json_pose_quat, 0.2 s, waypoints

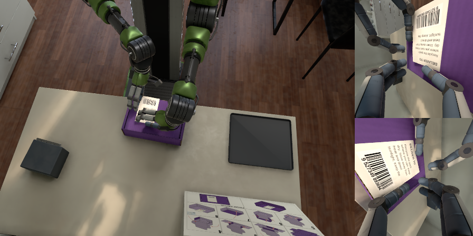R 455 -4 104, 76 -14 -64, 63 -12 77, 18, tips 0 -17 145, 12 18 146, -12 18 147. L 514 43 110, -13 -79 -60, 12 59 -80, 31, tips 0 25 146, 12 -23 147, -12 -23 146. Base. Camera 879 193 1034, -39 -3 -92, -12 99 2
{"right": {"position": [0.455, -0.004, 0.104], "rotation": [0.327, 0.696, 0.579, 0.271], "gripper": 0.018, "thumb": [0.000, -0.017, 0.145], "index": [0.012, 0.018, 0.146], "middle": [-0.012, 0.018, 0.147]}, "left": {"position": [0.514, 0.043, 0.110], "rotation": [0.031, -0.081, -0.890, 0.447], "gripper": 0.031, "thumb": [0.000, 0.025, 0.146], "index": [0.012, -0.023, 0.147], "middle": [-0.012, -0.023, 0.146]}, "base": [0.000, 0.000, 0.000]}

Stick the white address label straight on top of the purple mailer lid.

{"right": {"position": [0.456, -0.005, 0.096], "rotation": [0.328, 0.696, 0.578, 0.272], "gripper": 0.039, "thumb": [0.000, -0.038, 0.149], "index": [0.012, 0.017, 0.146]}, "left": {"position": [0.516, 0.043, 0.104], "rotation": [0.046, -0.091, -0.886, 0.452], "gripper": 0.035, "thumb": [0.000, 0.030, 0.147], "index": [0.012, -0.023, 0.146], "middle": [-0.012, -0.022, 0.146]}}
